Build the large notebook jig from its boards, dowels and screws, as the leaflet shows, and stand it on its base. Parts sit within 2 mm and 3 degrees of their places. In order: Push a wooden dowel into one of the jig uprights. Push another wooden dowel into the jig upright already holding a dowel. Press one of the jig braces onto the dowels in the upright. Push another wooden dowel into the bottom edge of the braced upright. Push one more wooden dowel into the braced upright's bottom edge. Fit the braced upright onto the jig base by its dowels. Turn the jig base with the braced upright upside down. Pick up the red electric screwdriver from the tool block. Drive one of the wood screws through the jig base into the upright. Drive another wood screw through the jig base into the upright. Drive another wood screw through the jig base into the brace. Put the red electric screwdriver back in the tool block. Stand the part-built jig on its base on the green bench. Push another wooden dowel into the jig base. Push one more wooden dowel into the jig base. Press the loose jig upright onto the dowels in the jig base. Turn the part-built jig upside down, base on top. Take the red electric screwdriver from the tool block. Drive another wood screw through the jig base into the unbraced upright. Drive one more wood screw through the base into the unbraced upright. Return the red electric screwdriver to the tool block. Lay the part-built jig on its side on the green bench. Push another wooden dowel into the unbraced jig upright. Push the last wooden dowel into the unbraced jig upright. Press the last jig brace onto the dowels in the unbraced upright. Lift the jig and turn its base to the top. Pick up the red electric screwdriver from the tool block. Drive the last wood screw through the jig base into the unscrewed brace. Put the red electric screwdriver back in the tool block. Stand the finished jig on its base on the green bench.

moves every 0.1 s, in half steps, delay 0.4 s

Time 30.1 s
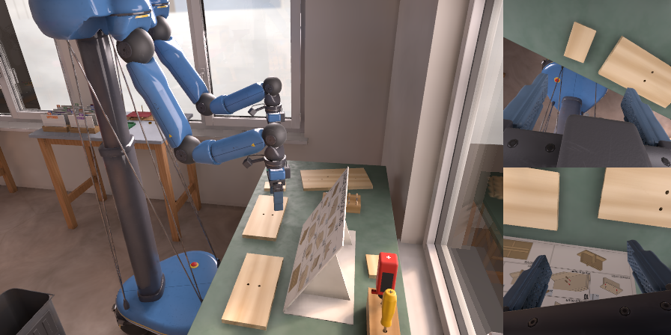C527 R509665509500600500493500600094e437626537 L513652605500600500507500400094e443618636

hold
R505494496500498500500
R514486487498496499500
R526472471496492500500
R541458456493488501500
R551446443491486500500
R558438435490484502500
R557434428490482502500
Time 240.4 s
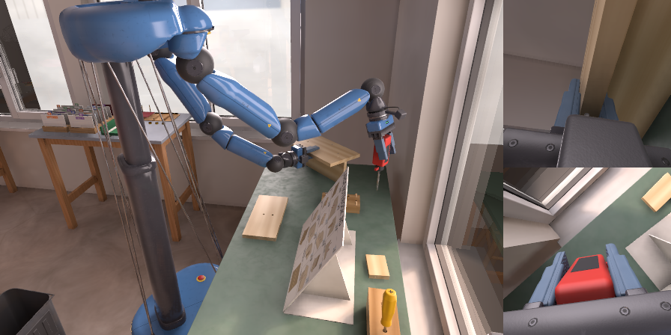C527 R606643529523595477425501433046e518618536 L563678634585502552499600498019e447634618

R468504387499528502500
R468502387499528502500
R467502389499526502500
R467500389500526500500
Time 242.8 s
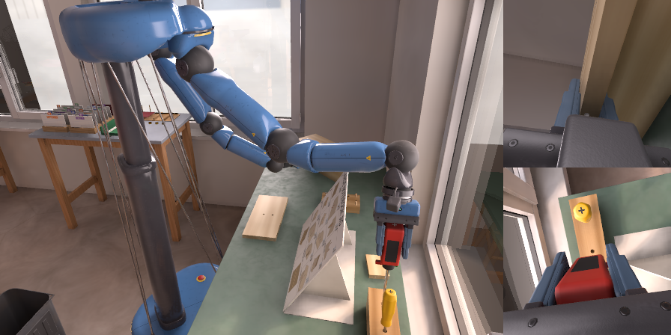C527 R572650420492594467403500526046e513605487 L563678634585502553499600498019e448633618

R498526499501500498500
R498532499
R499538502
R499544502
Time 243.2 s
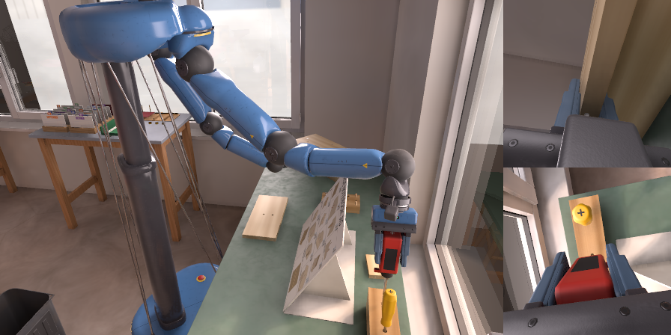C527 R572656419493594466403501524046e512607487 L563678634585502553499600498019e448634618

R499542502
R497536501
R498522499
R500510500
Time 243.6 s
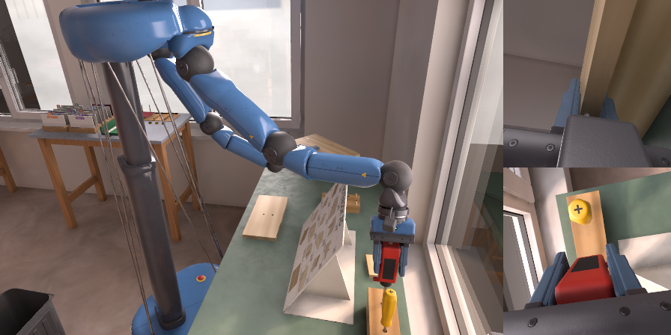C527 R572665419493594467403501524046e512607487 L563678634585502553499600499019e448634618

R499502502
R499498502
hold
hold
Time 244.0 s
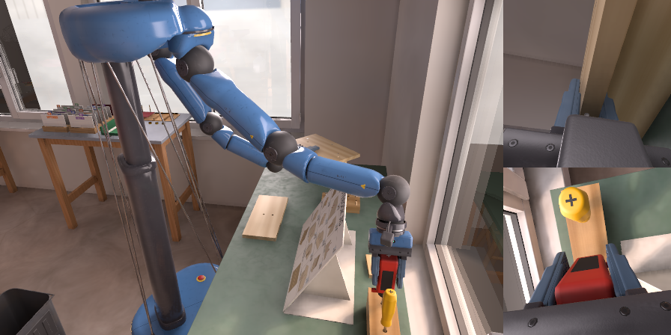C527 R572672419493594467403501524046e513606486 L563678634585502553499600499019e448634618

R498498499500500500526
hold
hold
hold
hold
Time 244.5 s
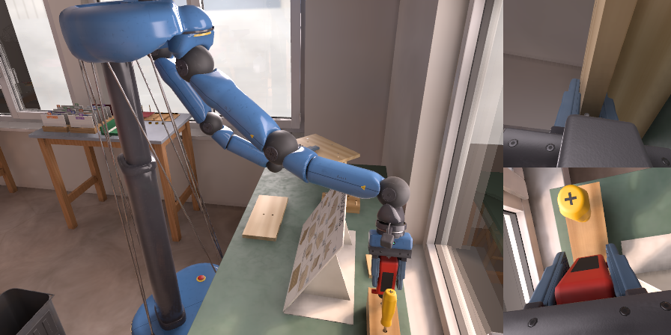C527 R572673419493594467403501524046e513606486 L563678634585502553499600499019e448634618

hold
hold
hold
hold
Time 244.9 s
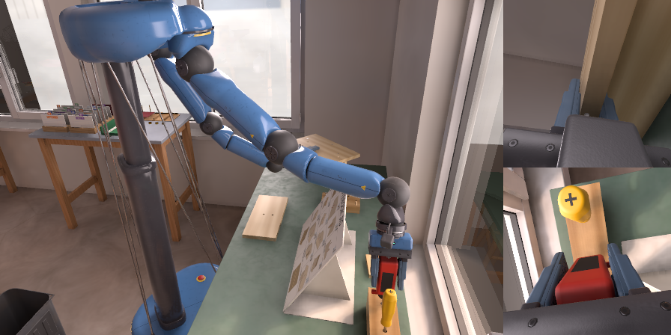C527 R572672419493594467403501524065e513606486 L563678634585502553499600499019e448633618

hold
R499488502 L500494500
R499472502 L499488502
R500452500 L496480503496496498500
R498434499 L493472505495490502500
R496422503 L490464511491482509500
